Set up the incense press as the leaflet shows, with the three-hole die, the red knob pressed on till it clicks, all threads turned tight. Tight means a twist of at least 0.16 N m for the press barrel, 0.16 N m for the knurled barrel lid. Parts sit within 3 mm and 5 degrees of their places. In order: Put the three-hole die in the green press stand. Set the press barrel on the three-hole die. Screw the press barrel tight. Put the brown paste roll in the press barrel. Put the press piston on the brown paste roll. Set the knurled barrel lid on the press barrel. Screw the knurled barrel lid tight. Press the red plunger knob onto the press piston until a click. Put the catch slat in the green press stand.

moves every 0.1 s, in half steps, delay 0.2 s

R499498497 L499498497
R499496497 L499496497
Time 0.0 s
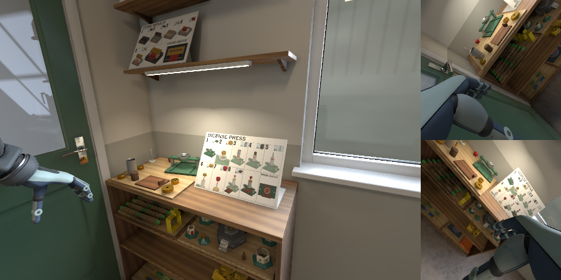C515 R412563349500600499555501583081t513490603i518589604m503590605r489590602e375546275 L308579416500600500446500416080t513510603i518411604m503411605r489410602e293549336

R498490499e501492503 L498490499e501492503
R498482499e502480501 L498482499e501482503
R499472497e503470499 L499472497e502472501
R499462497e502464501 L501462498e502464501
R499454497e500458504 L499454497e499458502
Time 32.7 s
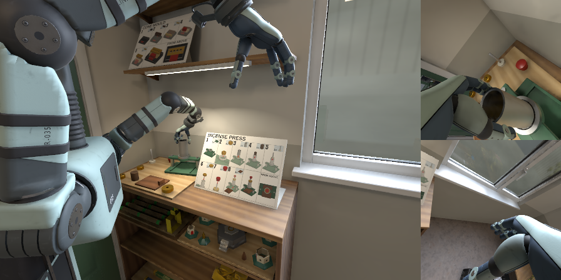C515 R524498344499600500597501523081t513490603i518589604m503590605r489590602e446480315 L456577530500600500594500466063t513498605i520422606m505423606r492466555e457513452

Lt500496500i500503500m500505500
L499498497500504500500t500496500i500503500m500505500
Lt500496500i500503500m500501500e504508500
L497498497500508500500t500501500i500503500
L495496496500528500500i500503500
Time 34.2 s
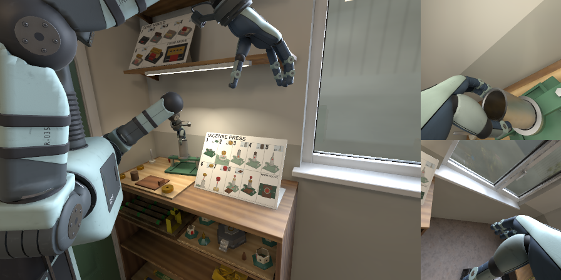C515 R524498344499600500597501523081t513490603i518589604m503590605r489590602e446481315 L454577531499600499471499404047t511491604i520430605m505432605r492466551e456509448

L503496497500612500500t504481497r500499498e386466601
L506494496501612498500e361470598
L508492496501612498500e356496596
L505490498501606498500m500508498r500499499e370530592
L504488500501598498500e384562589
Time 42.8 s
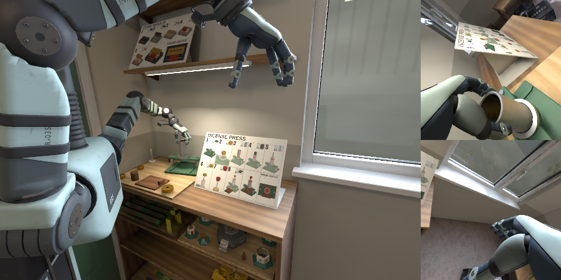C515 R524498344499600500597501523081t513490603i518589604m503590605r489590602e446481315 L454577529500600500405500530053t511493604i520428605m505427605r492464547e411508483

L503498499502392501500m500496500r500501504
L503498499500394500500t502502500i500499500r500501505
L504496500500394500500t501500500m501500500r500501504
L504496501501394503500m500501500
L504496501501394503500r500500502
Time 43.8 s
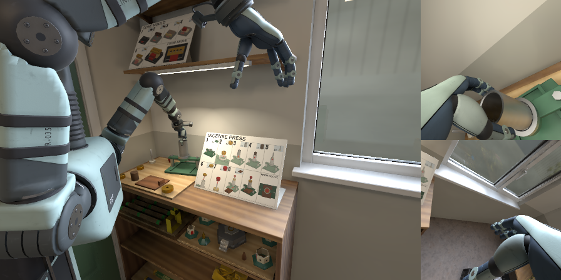C515 R524498344499600500597501523081t513490603i518589604m503590605r489590602e446481315 L456577530500600499504499400063t512499604i520423605m505422605r492466555e444495443

L496500500499396502500
L493500497500414500500
L491500497500434500500
L493498495500462500500
L497498497
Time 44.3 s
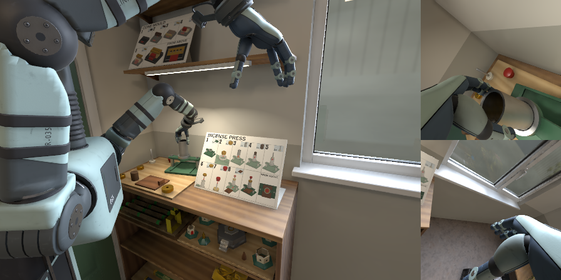C515 R524498344499600500597501523081t513490603i518589604m503590605r489590602e446480315 L455577530501600500585499448063t512499604i520423605m505422605r492466555e452506450

hold
hold
hold
L499498497500500500500
L498498499t500496500i500503500m500504500
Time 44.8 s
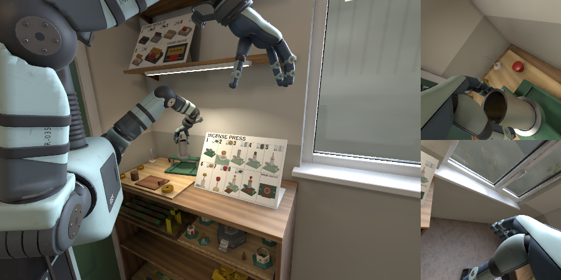C515 R524498344499600500597501523081t513490603i518589604m503590605r489590602e446480315 L455577530500600500590499457063t512499604i520423605m505422605r492466555e453507451

L498500499500502500500t500495500i500504500m500505500
Lt500495500i500504500m500505500
L499500497500504500500t500495500i500504500m500505500
L499498497t500495500i500504500m500505500
L496498499500504500500t501500500i500505500m500505500
L496498499t500501500i500505500m501500500
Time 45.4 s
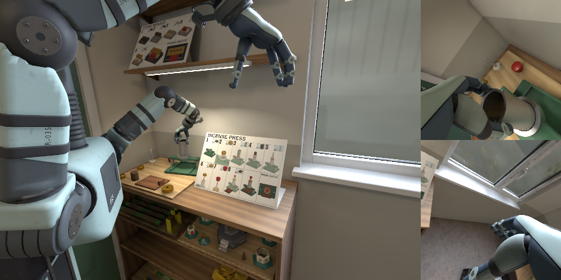C515 R524498344499600500597501523081t513490603i518589604m503590605r489590602e446480315 L455578530500600499590500456051t512493604i520428605m505429605r492466555e453507451

L497498497500504500500t500493500i500502500m500502500
L498498495500516500500t500484499i500503500m500505499r500500498
L496496494502538501500t501478497i499507499m500509498
L493496495501564498500r500500497
L493496495501588498500t500480497i499510499m500510498
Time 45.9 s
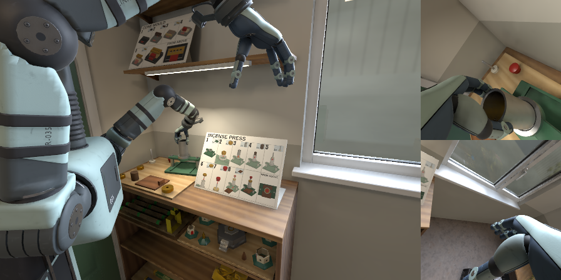C515 R524498344499600500597501523081t513490603i518589604m503590605r489590602e446480315 L455578530500600500582500443048t513491605i520430605m505431605r492466554e452504448

L494496498501602498500r500500498
L496496500500606500500t498481497i499511499r500500498
L497496501500606500500r500500498
L499496502501606498500e446472529
L499496502501604498500t498481497r500500498
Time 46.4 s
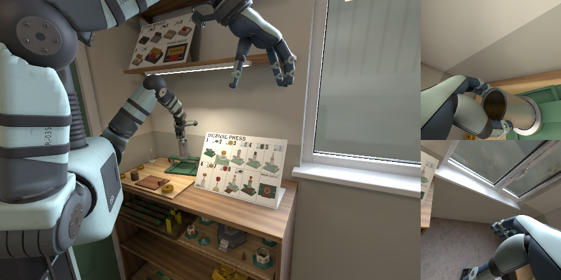C515 R524498344499600500597501523081t513490603i518589604m503590605r489590602e446480315 L454578530499600499507499400048t514491604i520429605m505431605r492466551e443494444

L499496502501604498500
L499496502501606498500
L499496502501608498500r500499498
L499496502501608498500
L499496502501608498500
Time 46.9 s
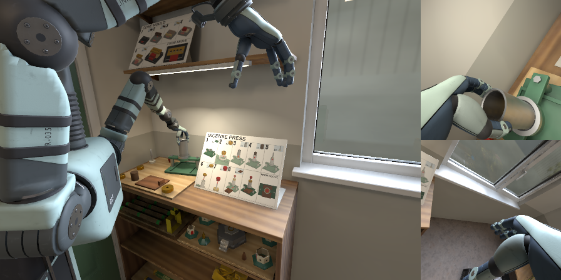C515 R524498344499600500597501523081t513490603i518589604m503590605r489590602e446481316 L455578531499600499423499436048t513491604i520430605m505431605r492466548e425492461

L499496502501606498500
L500496500501606498500r500499499
L501496498501596498500
L498498493503580499500
L497498490502554501500
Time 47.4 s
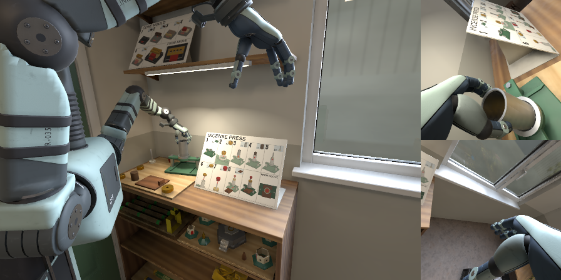C515 R524498344499600500597501523081t513490603i518589604m503590605r489590602e446481315 L455578531500600500402500518048t513491604i520430605m505431605r492464547e412504480

L496498492500524500500
hold
hold
L498498495500500500500
Lt501490499i500505500m500505499
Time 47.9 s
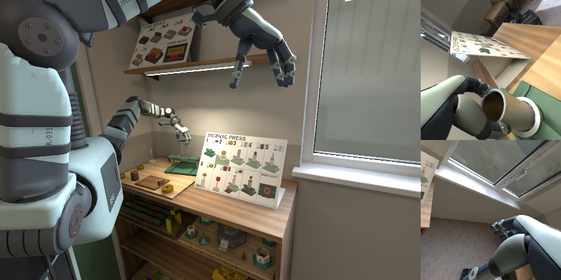C515 R524498344499600500597501523081t513490603i518589604m503590605r489590602e446481315 L455578531500600500412500548048t510491604i520430605m505431605r492464546e407517489

L496496494500498500500t501500500i501500500m500501500
L494496493500496500500i500499500m500499500
L491498495500496500500t501501500
L492498493500484500500i499499500m500499500
L492498493500460500500t500501500i500499500
L495498492499434502500t500505500i500495500m500497500
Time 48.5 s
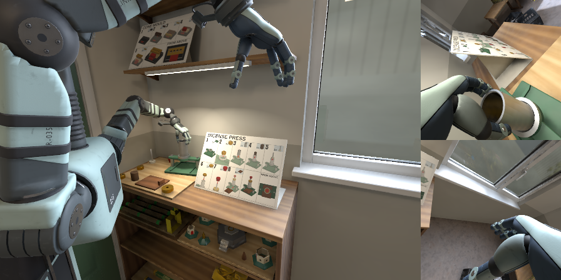C515 R524498344499600500597501523081t513490603i518589604m503590605r489590602e446481315 L455578530500600500411500545052t510493604i520428605m505428605r492464546e408514487

L498496493500412500500t501507500i500493500m501494500r500501504
L501496496500398500500t502505500i500495500
L503498499500394500500i500499500r500501504
L503498499500394500500m500501500r500501505
L504498500500396500500m500501500
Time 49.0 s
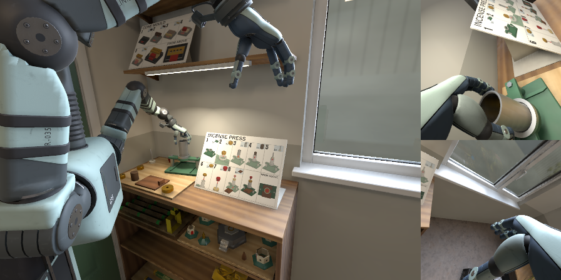C515 R524498344499600500597501523081t513490603i518589604m503590605r489590602e446481315 L455578529500600499403500474064t512499604i520422605m506422605r492465550e420495467

L504498500499394502500r500501504
L504498500499394502500
L504498500501396503500
L504498501502396501500
L501498503500394500500
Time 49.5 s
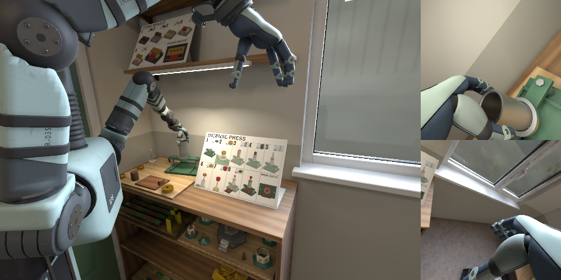C515 R524498344499600500597501523081t513490603i518589604m503590605r489590602e446481316 L455578530500600499458499409064t512499604i520423605m506422605r492467555e436492450

L499500502500394500500
L497500501500394500500
L497500501500394500500
L494498500499404502500
L493498497499420502500
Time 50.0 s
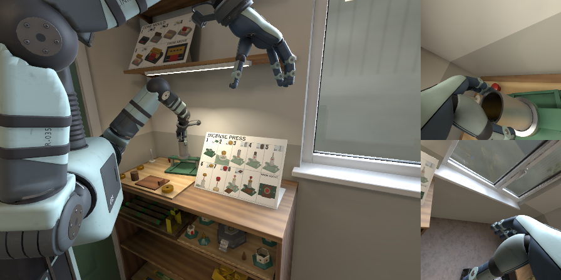C515 R524498344499600500597501523081t513490603i518589604m503590605r489590602e446481315 L456578530500600500558500419064t512499604i520423605m506422605r492467555e451502445

L493498497500446500500
L495498496500476500500
hold
hold
hold
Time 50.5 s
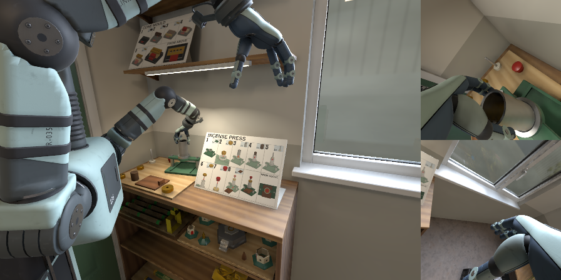C515 R524498344499600500597501523081t513490603i518589604m503590605r489590602e446481315 L455578530500600500591500458064t512499604i520423605m506422605r492467555e453507452

L498500499500502500500t500495500i500504500m500503500
L496500499500504500500t500493500i500505500m500505500
Li500505500m500505500
L499496497500504500500t500494500i500505500m500505500
Lt500499500i500505500m500505500
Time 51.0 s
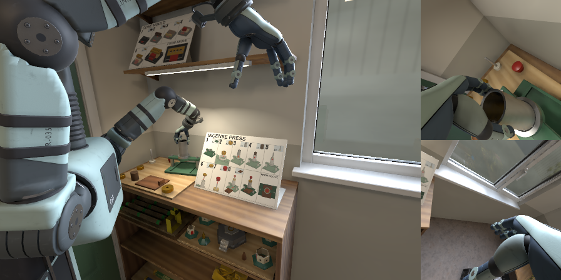C515 R524498344499600500597501523081t513490603i518589604m503590605r489590602e446481315 L455578530500600500590500457056t512494604i520427605m506426605r492467555e453507451

L499498497501504498500i500505500m500505500
L497498497t500499500i500501500m500501500
L498498495500508500500t500491500i500503500m500502499r500500499
L498498495500528500500t501483499i500506500m500505499r500500498
L496498494500550500500t501479497i499509499m500508498r500500497e500480466
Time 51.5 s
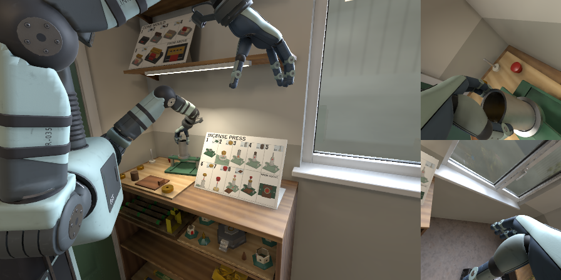C515 R524498344499600500597501523081t513490603i518589604m503590605r489590602e446481315 L455578530500600500589500454051t513494604i520430605m506430606r492467555e453506450

L493498495500576500500i499510499
L494498498501596498500t500481497i499512499m499510498r500500498
L496496499501604498500r500500498
L497496501501604498500r500500498
L499498502500606500500t498481497m500510498r500500498
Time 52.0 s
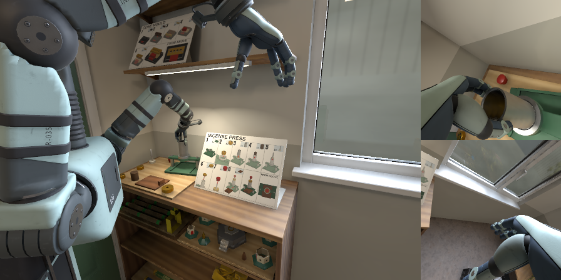C515 R524498344499600500597501523081t513490603i518589604m503590605r489590602e446480315 L454578530500600499553500415048t514490604i520429605m505431605r492467552e450500443

L499496502501606498500e442474542
L499496502501606498500r500500498
L499496502501606498500
L499496502501606498500
L499496502503606499500t501481497r500499499
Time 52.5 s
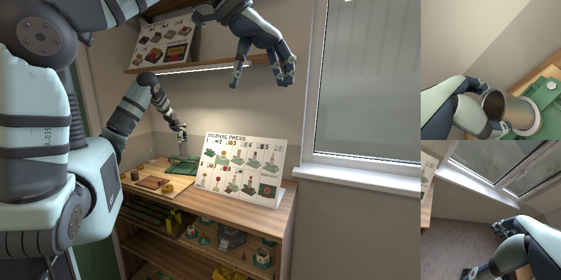C515 R524498344499600500597501523081t513490603i518589604m503590605r489590602e446481315 L454578531499600499461499408048t512491604i520430605m505431605r492467550e436492450

L499498502503606499500
L499498502500606500500
L499496502500606500500
L500498500500602500500t500480497i499510499r500499499
L500498496502588501500
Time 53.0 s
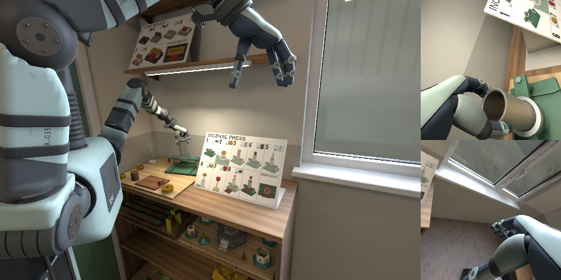C515 R524498344499600500597501523081t513490603i518589604m503590605r489590602e446481315 L455578531500600500401500490048t513491604i520430605m505431605r492466548e415503478

L499498491502568501500
L496498492502538501500
hold
hold
hold
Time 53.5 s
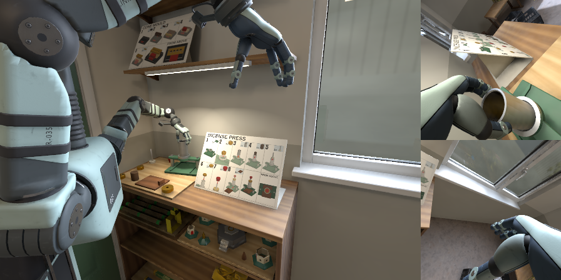C515 R524498345499600499597501523081t513490603i518589604m503590605r489590602e446481315 L456578531500600501412500548048t512491604i520430605m505431605r492465547e408517489

L496498494498498499500t501485498i500508499m501507499r500499500
L494498493498496499500t501495500i500503500m500502500r500499500
L492498493500496500500t501500500i500499500m499500500r500501500
L492498493500492500500t501501500m499500500r500501500
L493498491499472502500
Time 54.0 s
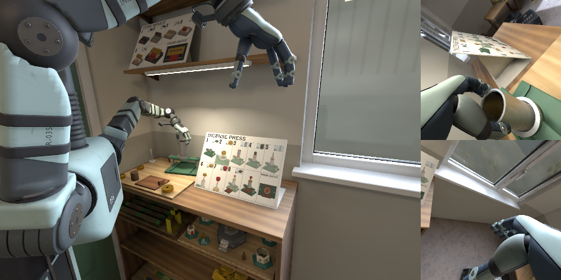C515 R524498344499600500597501523081t513490603i518589604m503590605r489590602e446481315 L455578531500600500411500547049t510491604i520429605m505430605r492464547e408516488

L493498491499448502500t501501500i500499500m501500500
L496498492500422500500t501503500i500497500m501499500
L498498495500402500500t501507500i500494500m501495499r500501502e548420417
L501498498500394500500m501494499r500501504
L503496499500392500500t501504500r500502505
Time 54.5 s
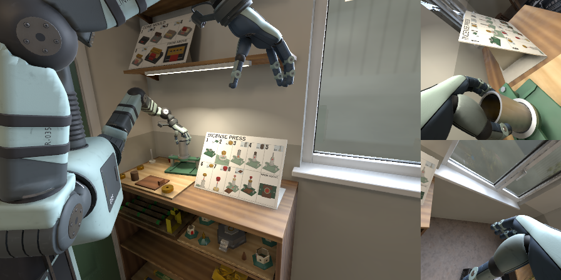C515 R524498344499600500597501523081t513490603i518589604m503590605r489590602e446481315 L455578529500600500400500504055t511494604i520426605m505426605r492465547e417500475

L504498500499394502500m500499500r500501505
L504498500501394503500r500500504
L504498500501396503500m500502500r500499503
L504496501500396500500
L502498501500394500500
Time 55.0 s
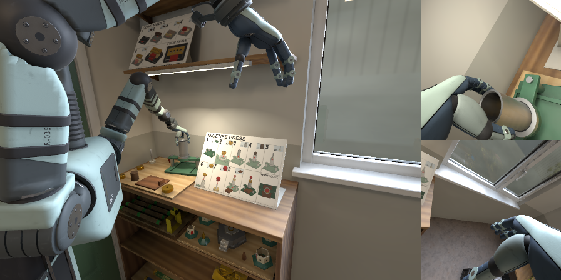C515 R524498344499600500597501523081t513490603i518589604m503590605r489590602e446481315 L455578530499600500441499419064t512499604i520422605m505422605r492467554e434492452

L499498502499394502500
L499498502499394502500m500500501
L499498502500394500500
L498500499502394501500t500499500
L496500499501398503500
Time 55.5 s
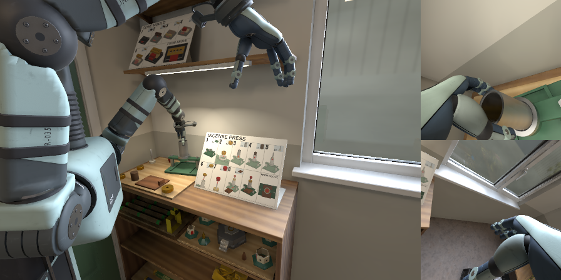C515 R524498344499600500597501523081t513490603i518589604m503590605r489590602e446481315 L456578530500600499533499405064t512499604i520422605m506423605r492466555e449499443

L494500498499412502500
L493500497500432500500
L493498497500462500500
hold
hold
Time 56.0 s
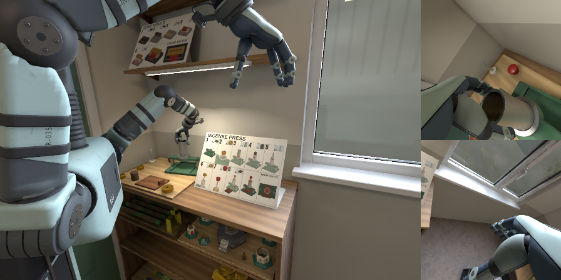C515 R524498344499600500597501523081t513490603i518589604m503590605r489590602e446480315 L455578530500600500590500456063t512499604i520422605m506423606r492466555e453507451

hold
hold
hold
L498500499
L500500500
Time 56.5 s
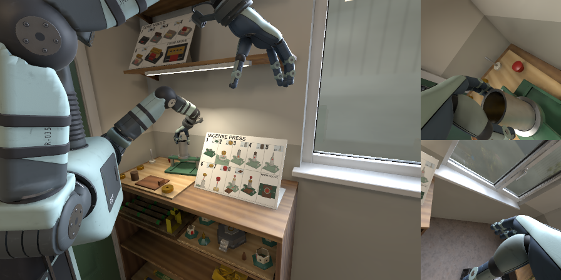C515 R524498344499600500597501523081t513490603i518589604m503590605r489590602e446480315 L455578530500600500591500457063t512499604i520422605m506423606r492466555e453507452

hold
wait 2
L497498497t500495501i500504500m500503500
L495498496500502500500t500493501i500505500m500505500
Lt500494500i500505500
L498496499501504498500i500505500m500505500
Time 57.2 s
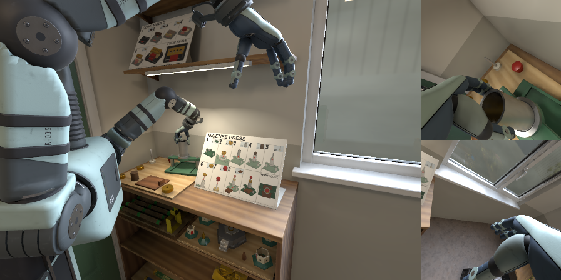C515 R524498344499600500597501523081t513490603i518589604m503590605r489590602e446480315 L455578530500600500590500457059t512496605i520425605m506424606r492466555e453507452

Lt500502500i500505500m500505500
L499498497500504500500i500505500m500505500
L497498497t500499500i501500500m500501500
L498498495500508500500t501490500i500503500m500503499
L498498495500528500500t501483499i499506500m500506499r500500497
